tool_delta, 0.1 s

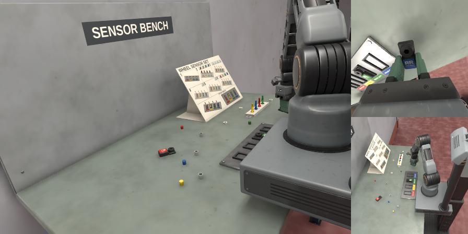R 436 364 939, 0 100 0, 93 0 37, 29. Base. Camera 435, -4 34 94, 99 13 0

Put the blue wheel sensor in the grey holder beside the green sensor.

R486461500500500482471 B500500500
